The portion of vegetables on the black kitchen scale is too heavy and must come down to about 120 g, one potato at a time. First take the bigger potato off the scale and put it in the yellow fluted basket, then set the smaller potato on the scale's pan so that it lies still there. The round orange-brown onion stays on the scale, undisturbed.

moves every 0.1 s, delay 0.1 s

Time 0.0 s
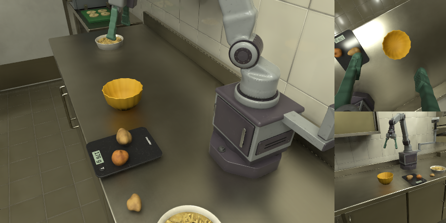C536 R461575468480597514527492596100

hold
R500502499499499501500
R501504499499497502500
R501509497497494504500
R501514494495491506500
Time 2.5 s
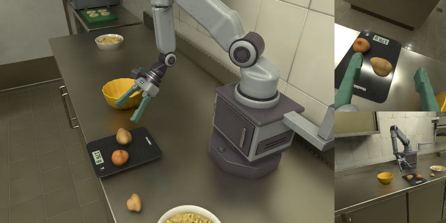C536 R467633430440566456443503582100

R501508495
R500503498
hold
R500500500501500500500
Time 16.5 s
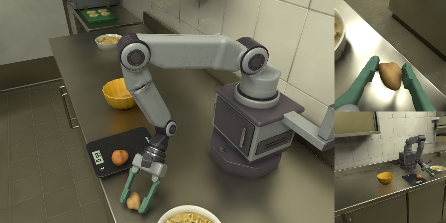C536 R479654361464565433412500548043

R498468519500503501500
R497468531500505501500
R496473542499506500500
R495481548499506500500
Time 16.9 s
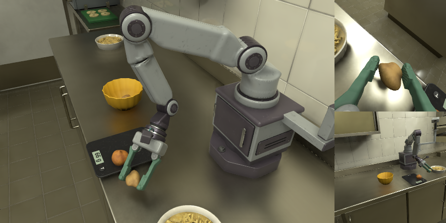C536 R478641371459565435415500553043

R495487551500507500500
R496492553500509500500
R496497553500510500500
R497505552501510500500
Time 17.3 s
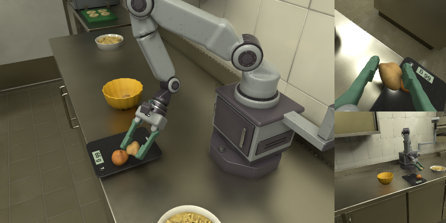C536 R476636394452564440422500563043

R497514550501510500500
R496522541501509499500
R495525529501507499500
R495525516501505500500
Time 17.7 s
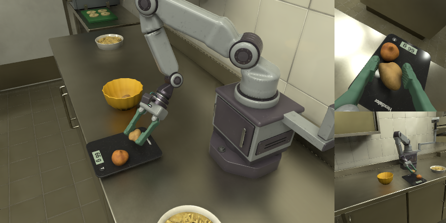C536 R474643413445564447431500572043

R496523506
R497517501
R498510499
R499505499
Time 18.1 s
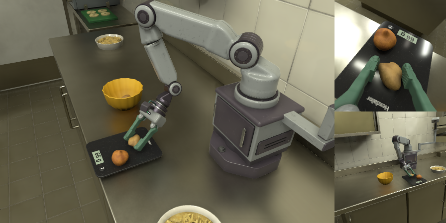C536 R473651415443564449433500575043

hold
hold
R500500500
hold
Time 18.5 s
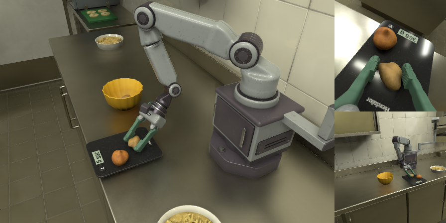C536 R473652415443564449433500575043

hold
hold
R500500500500500500520
hold
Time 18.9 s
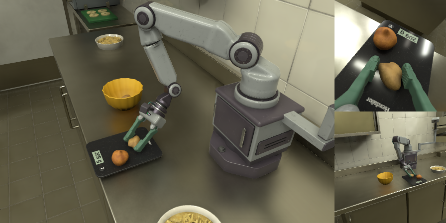C536 R473652415443565449433500575043

hold
hold
hold
hold
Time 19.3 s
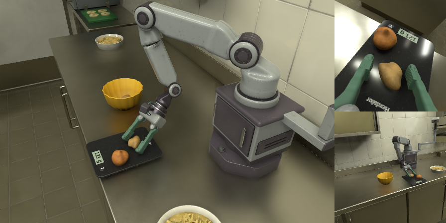C536 R473652415443564449433500575063

R500492500
R500483500
R500470499
R500460499
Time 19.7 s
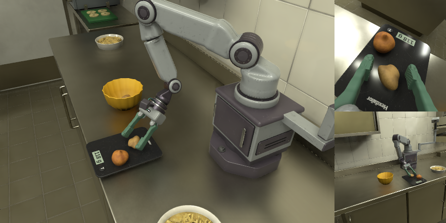C536 R472647415443565449433500575063

R500458499
R501461500
R500470500
R500481500
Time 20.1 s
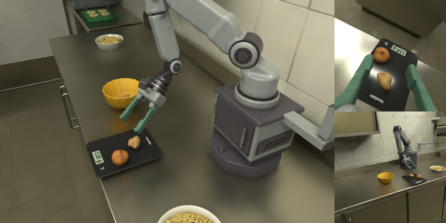C536 R473629415443565450434499575063

R500491499
hold
hold
hold
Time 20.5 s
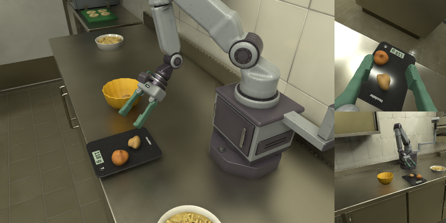C536 R473626415443565449433500575063

hold
hold
hold
hold
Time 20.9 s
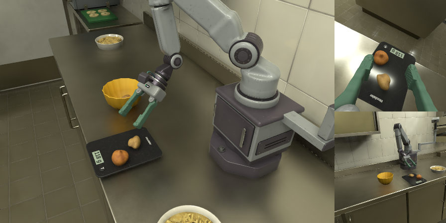C536 R473626415443565449433500575063

hold
hold
hold
hold
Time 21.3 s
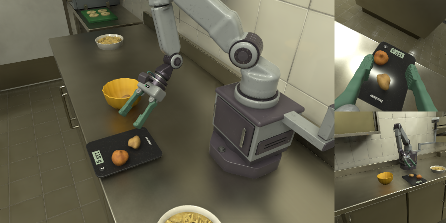C536 R473626415443565449433500575063

done
